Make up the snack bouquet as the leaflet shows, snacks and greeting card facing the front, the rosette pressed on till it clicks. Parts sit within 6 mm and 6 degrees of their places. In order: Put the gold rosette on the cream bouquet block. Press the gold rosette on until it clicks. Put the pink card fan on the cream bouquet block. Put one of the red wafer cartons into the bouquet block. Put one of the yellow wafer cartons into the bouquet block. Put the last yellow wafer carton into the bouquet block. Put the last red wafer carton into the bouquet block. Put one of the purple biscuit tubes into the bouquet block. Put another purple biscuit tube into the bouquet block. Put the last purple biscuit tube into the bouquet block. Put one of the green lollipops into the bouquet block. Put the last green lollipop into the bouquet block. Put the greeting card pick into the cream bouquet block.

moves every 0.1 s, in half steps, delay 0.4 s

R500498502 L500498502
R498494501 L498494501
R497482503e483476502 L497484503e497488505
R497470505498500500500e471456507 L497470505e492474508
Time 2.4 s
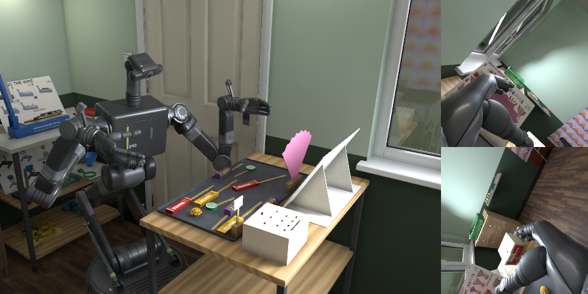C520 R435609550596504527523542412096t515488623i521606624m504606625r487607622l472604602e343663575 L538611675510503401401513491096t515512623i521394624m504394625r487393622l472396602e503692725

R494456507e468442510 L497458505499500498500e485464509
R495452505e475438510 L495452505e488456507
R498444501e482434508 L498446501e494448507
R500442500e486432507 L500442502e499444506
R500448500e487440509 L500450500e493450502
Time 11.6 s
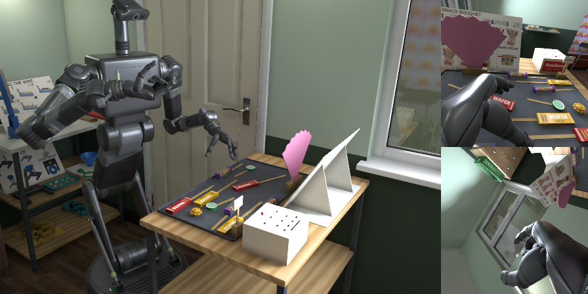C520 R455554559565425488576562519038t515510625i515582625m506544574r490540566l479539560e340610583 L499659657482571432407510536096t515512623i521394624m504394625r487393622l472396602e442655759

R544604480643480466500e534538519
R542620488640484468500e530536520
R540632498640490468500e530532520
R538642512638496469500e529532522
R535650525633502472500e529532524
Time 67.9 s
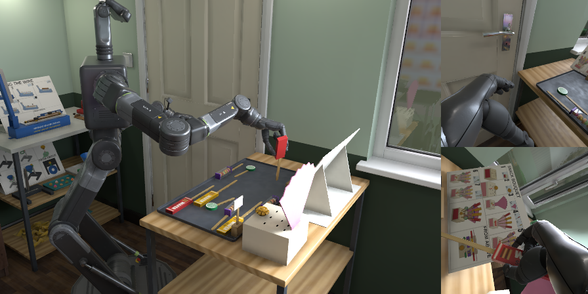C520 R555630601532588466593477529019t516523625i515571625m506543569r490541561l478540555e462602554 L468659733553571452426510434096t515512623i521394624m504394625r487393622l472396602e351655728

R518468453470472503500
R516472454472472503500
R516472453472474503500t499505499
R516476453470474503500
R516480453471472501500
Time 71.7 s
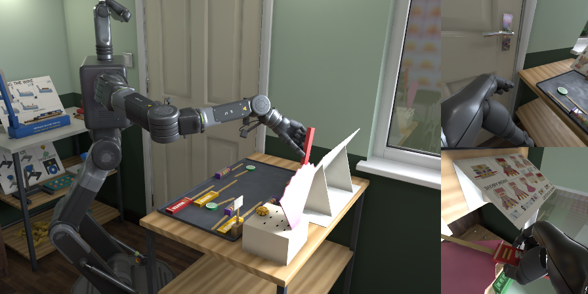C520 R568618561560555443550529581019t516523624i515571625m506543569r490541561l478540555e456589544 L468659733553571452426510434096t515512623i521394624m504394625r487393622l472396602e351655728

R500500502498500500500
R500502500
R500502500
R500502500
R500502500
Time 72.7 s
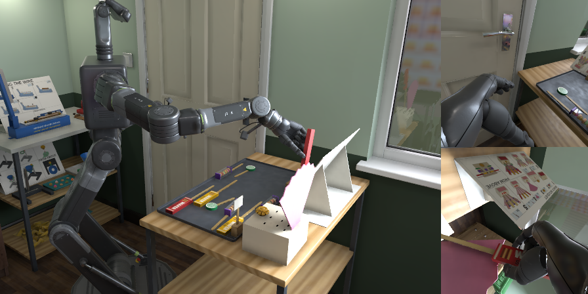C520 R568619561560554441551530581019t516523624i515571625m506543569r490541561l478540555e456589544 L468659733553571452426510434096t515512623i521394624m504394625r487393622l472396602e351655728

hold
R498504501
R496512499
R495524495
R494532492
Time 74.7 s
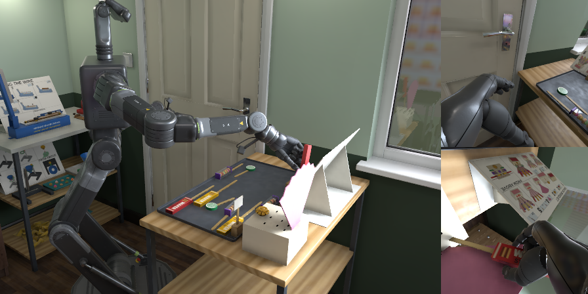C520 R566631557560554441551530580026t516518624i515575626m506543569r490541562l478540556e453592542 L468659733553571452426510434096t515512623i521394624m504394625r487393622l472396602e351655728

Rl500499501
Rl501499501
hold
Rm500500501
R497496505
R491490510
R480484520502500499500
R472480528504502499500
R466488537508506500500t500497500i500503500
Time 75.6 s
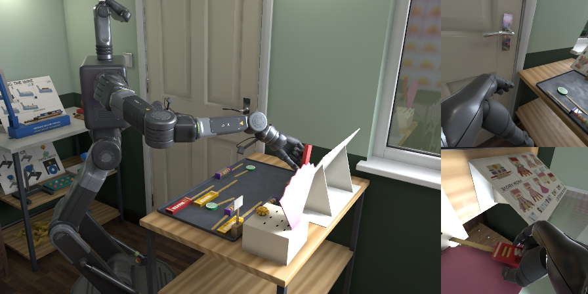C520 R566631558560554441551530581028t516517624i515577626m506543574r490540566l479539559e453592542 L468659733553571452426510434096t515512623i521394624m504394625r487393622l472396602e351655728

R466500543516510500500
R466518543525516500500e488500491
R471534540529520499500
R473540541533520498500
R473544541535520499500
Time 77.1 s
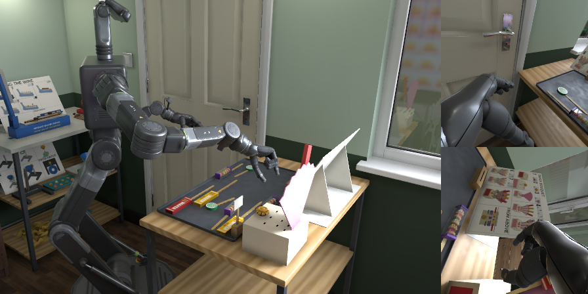C520 R544650584542584466580484558032t515514624i515579626m506543574r490540566l479539559e445599537 L468659733553571452426510434096t515512623i521394624m504394625r487393622l472396602e351655728

R456530534532524504500
R455530532532524504500
R453528531534524505500
R451528531534524505500e482516497
R450526533531524506500
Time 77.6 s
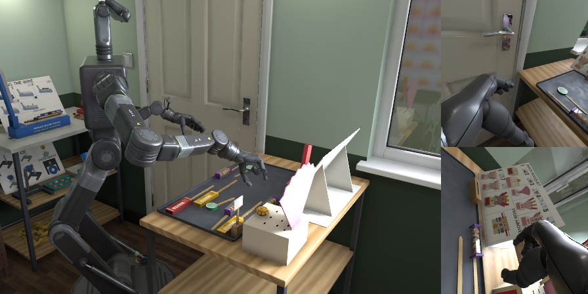C520 R533659593535592485590471533032t515514624i515579626m506543575r490540566l479539559e441605537 L468659733553571452426510434096t515512623i521394624m504394625r487393622l472396602e351655728

R451526531531526506500
R449524530531526506500
R447524528531526506500
R447524530531526506500
R447522530531526506500
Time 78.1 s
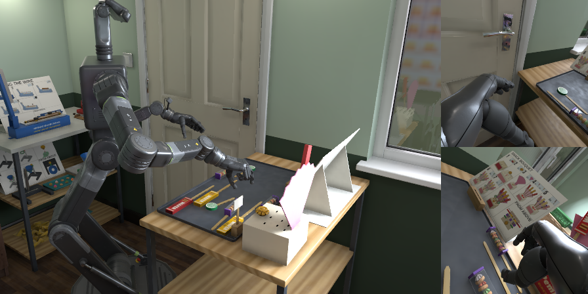C520 R520666602530595505595470505032t515514624i515579626m506543575r490540566l479539559e436610537 L468659733553571452426510434096t515512623i521394624m504394625r487393622l472396602e351655728

R446520527531524506500
R446520527531524506500
R444522527531526508500
R443520529531526508500
R446518527529526507500e466530510
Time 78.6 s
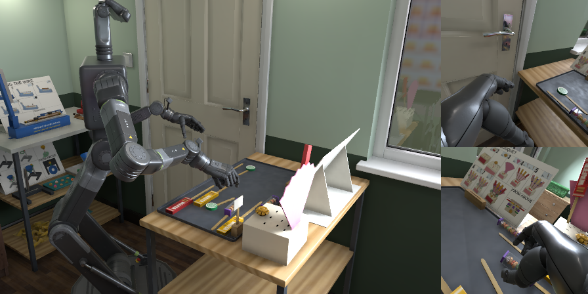C520 R507672610529592525594477475032t515514624i515579626m506543575r490540566l479539559e430618538 L468659733553571452426510434096t515512623i521394624m504394625r487393622l472396602e351655728

R450516524528524505500
R460514521521518505500
R472510513515512504500
R485506509508508502500
hold
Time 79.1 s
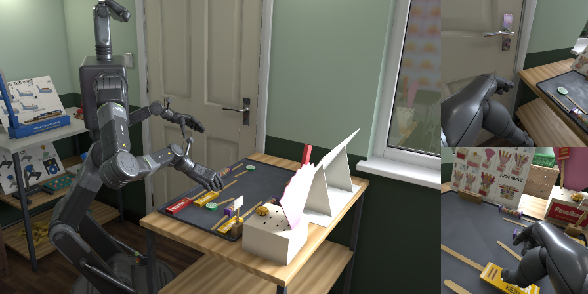C520 R493677617532585543586493450032t515514624i515579626m506543575r490540566l479539559e421626540 L468659733553571452426510434096t515512623i521394624m504394625r487393622l472396602e351655728

hold
hold
hold
hold
hold
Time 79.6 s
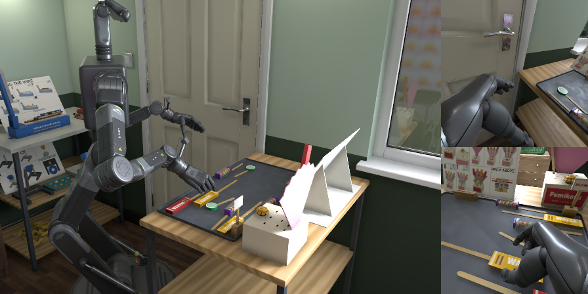C520 R487679620534581548582499442032t515514624i515579626m506543575r490540566l479539559e416630542 L468659733553571452426510434096t515512623i521394624m504394625r487393622l472396602e351655728

R502500500
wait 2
R505508503
R506516508
R507528512
R509536513
R511540513502500500500
R509534513
R506524510e505510512
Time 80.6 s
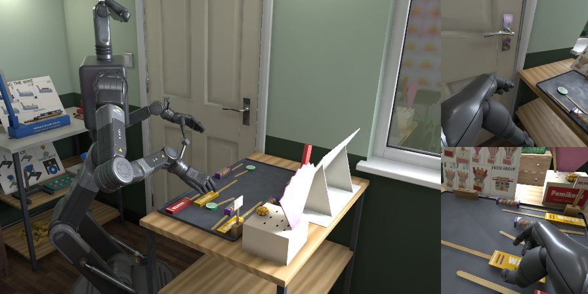C520 R488681621534581548582499442032t515514624i515579626m506543575r490540566l479539559e416631542 L468659733553571452426510434096t515512623i521394624m504394625r487393622l472396602e351655728

R505514505e507504506
Re504502501
hold
Rt499500500
Rt499504500i500497500
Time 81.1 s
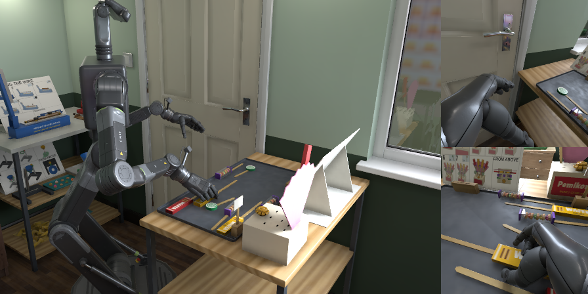C520 R490689623534580549582500442032t515514624i515579626m506543575r490540566l479539559e415636547 L468659733553571452426510434096t515512623i521394624m504394625r487393622l472396602e351655728

Rt500506500i500495500
Rt500505500i500495500
Rt500505500i500494500
Rt499504500i500494500
Rt499504500i500494500
Rt499504500i500494500
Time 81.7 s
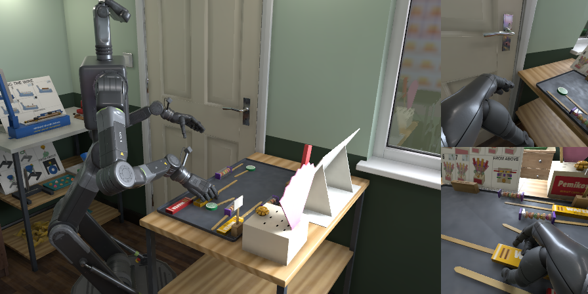C520 R490690623534581548582500442029t516517625i515577626m506543575r490540566l479539559e416636547 L468659733553571452426510434096t515512623i521394624m504394625r487393622l472396602e351655728

Rt499500500i500498500
Rt500504499i500495499m500500498r500500499l500500499
Rm500500497r500500497l500500498
Rt500507499i500493499m500500497l500500497
R501496502m500500497r500500497
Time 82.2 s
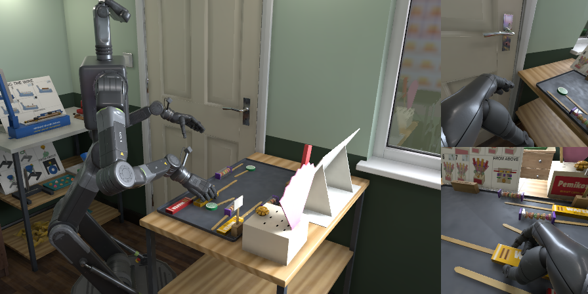C520 R490690623534581548582500442020t516521625i515570626m506543574r490540566l479539559e416636547 L468659733553571452426510434096t515512623i521394624m504394625r487393622l472396602e351655728

R501490502
R502476500
R502462500t500506499m500501498r499501498l500501499
R502452500
R502448500
R502456500
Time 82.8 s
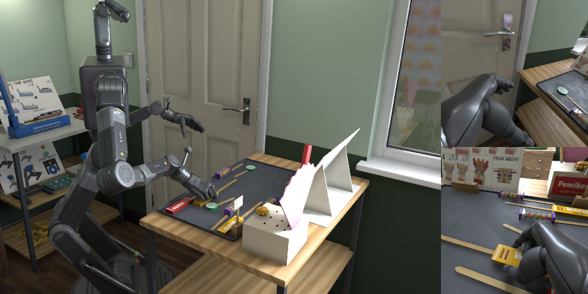C520 R490689623534581549582500442019t515522625i515569626m506543570r491540562l479540556e416636547 L468659733553571452426510434096t515512623i521394624m504394625r487393622l472396602e351655728

R501470502
R502484500
hold
hold
hold
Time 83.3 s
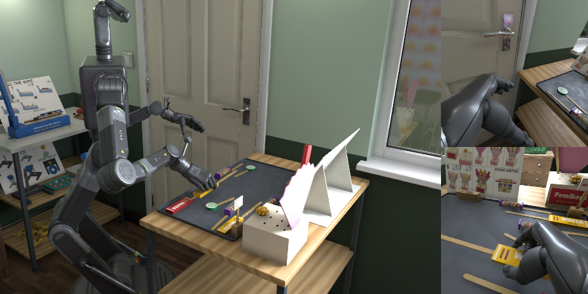C520 R490678623534580549582500442020t515522625i515569626m507544568r490541561l478541555e417633545 L468659733553571452426510434096t515512623i521394624m504394625r487393622l472396602e351655728

R507494496496496501500
R513486489490492499500
R524472477485488496500e526462478
R533462469479482495500
R539454460472478495500
R542450457470476494500
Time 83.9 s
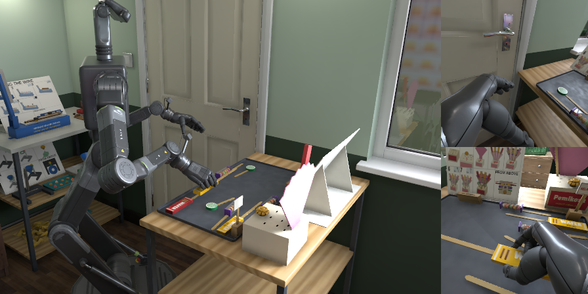C520 R490676623534581548582500443020t515522625i515569626m507544568r490541561l478541555e418632544 L468659733553571452426510434096t515512623i521394624m504394625r487393622l472396602e351655728

R542446455469474494500
R542444455469474494500
R542444457469476494500
R542444457469476492500
R542446457469474492500
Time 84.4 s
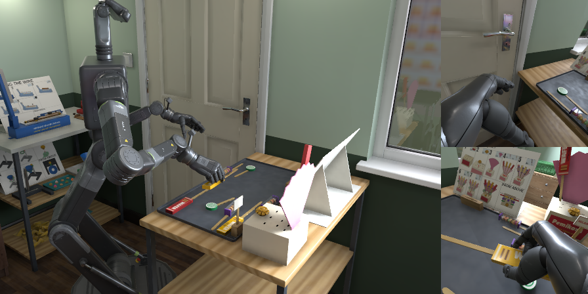C520 R498667614530588536590486458020t515522625i515569626m507544568r490541561l478541555e425619537 L468659733553571452426510434096t515512623i521394624m504394625r487393622l472396602e351655728

R542444455467474493500
R542442457467476493500
R542440457469476494500
R544440456469476494500
R547440454469476494500
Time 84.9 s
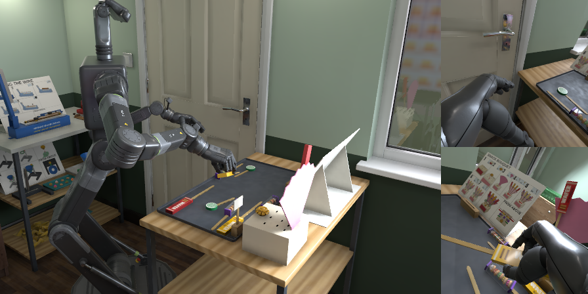C520 R508653601530594517595473485020t515522625i515569626m507544568r490541561l478541555e429602530 L468659733553571452426510434096t515512623i521394624m504394625r487393622l472396602e351655728

R547442454466476495500
R549440453466476495500
R549442453467474493500
R549442453469476494500
R549446453467476493500
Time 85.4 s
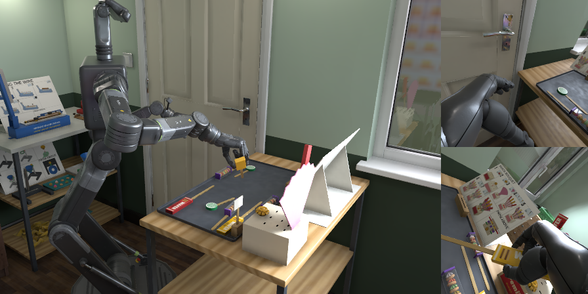C520 R519638589533594497594468514020t515522625i515569626m507544568r490541561l478541555e429590527 L468659733553571452426510434096t515512623i521394624m504394625r487393622l472396602e351655728

R551448455466476495500
R549454455466476495500
R546456456467476493500
R544462458467474493500
R541468459467476493500
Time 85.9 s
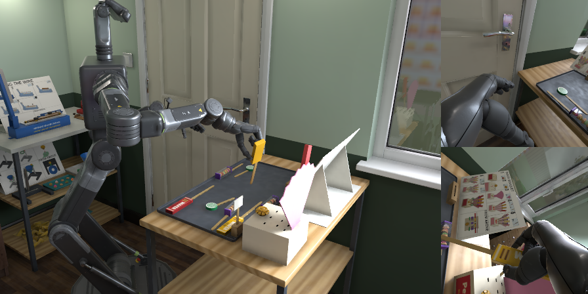C520 R531624575540589478586472542020t515522625i515569626m507544568r490541561l478541555e430586527 L468659733553571453426510434096t515512623i521394624m504394625r487393622l472396602e351655728

R541474459465476493500
R541478461465476493500
R543484460467476493500
R541492459467476493500
R541500459469478494500
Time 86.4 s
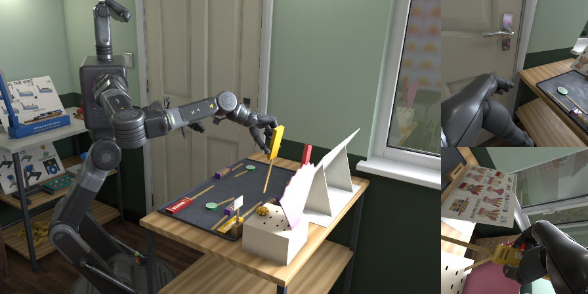C520 R543613563550579463573484566020t515522625i515569626m507544568r490541561l478541555e434588529 L468659733553571452426510434096t515512623i521394624m504394625r487393622l472396602e351655728

R536508464474482495500
R530516473482488497500
R520520480488492499500
R511520490
R503514497
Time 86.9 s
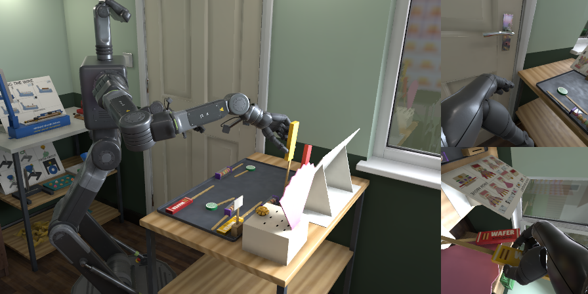C520 R554610551562563454558503582020t515522625i515569626m507544568r490541561l478541555e439591532 L468659733553571453426510434096t515512623i521394624m504394625r487393622l472396602e351655728

R500506500
R500500502
hold
hold
hold
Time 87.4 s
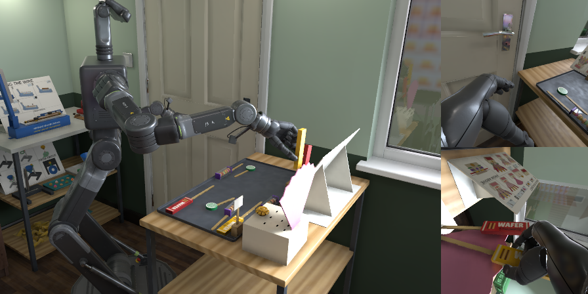C520 R559615546566559453552510585020t515522625i515569626m507544568r490541561l478541555e442593534 L468659733553571452426510434096t515512623i521394624m504394625r487393622l472396602e351655728

hold
hold
R499496504
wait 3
R498504500
R497508497500500498500
R497508497
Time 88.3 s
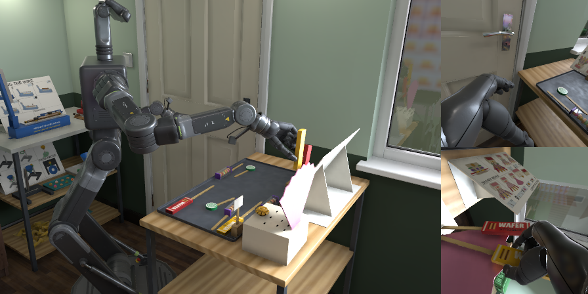C520 R559615546566559453552510585020t515522625i515569626m507544568r490541561l478541555e442593534 L468659733553571452426510434096t515512623i521394624m504394625r487393622l472396602e351655728

R500506498
R502504500
R504504501
R504504501
R501504502
R499506504
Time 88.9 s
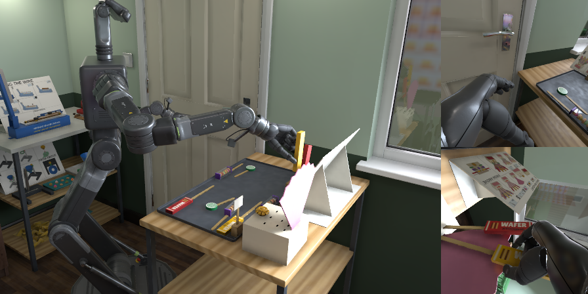C520 R558616545566558453552509585020t515522625i515569626m507544568r490541561l478541555e440593533 L468659733553571452426510434096t515512623i521394624m504394625r487393622l472396602e351655728

R498508501
hold
hold
hold
hold
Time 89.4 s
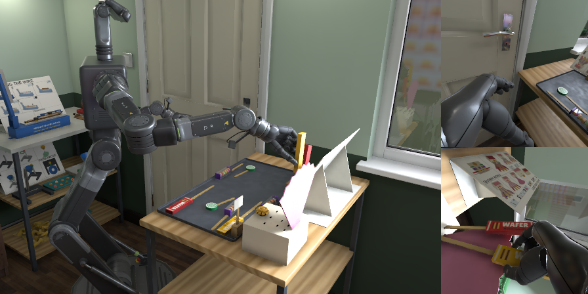C520 R559617545566558453552509585020t514522624i514569626m507544568r490541561l478541555e441594533 L468659733553571452426510434096t515512623i521394624m504394625r487393622l472396602e351655728

R501496504
R501490504
R500486506
R499484506
R499488506
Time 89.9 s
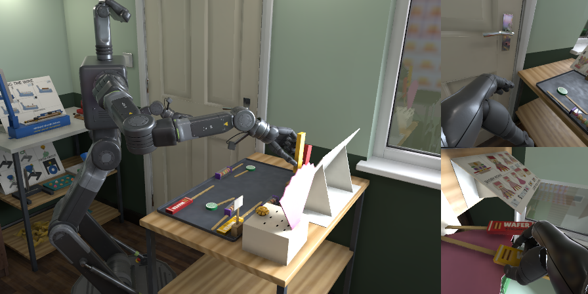C520 R558618545566558453552509585019t514522624i514569626m507544568r490541561l478541555e440594533 L468659733553571452426510434096t515512623i521394624m504394625r487393622l472396602e351655728

R499492504
hold
hold
R500498500
R498500501498500500500
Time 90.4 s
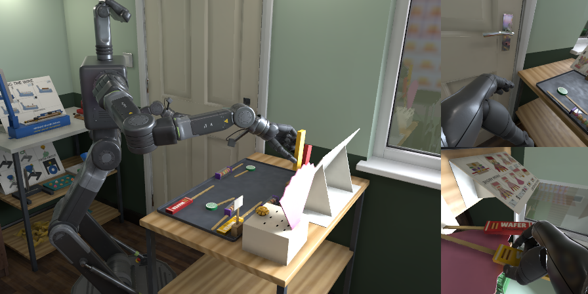C520 R558616546566558453552509585019t515522624i515568626m507544568r490541561l478541555e440593533 L468659733553571452426510434096t515512623i521394624m504394625r487393622l472396602e351655728

R498502501
R498502501496500499500
hold
hold
hold
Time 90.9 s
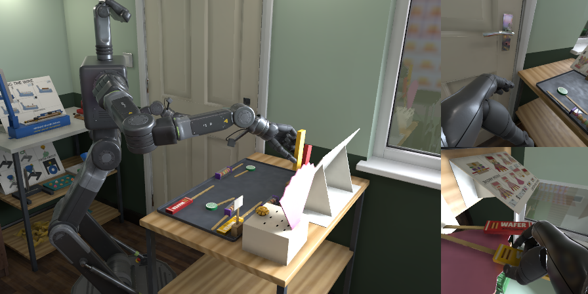C520 R558616546566558452552510585018t515523624i515568626m507544568r490541561l478541555e440593533 L468659733553571452426510434096t515512623i521394624m504394625r487393622l472396602e351655728

R501500502500498500500
R501502502
R501502502
R501502502
R502504500
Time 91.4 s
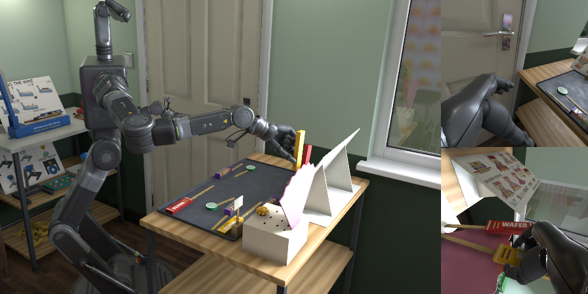C520 R558616545567557452552511585018t515523624i515568626m507544568r490541561l478541555e440593533 L468659733553571452426510434096t515512623i521394624m504394625r487393622l472396602e351655728

R502504500
R502504500
hold
R500506502
R499506504
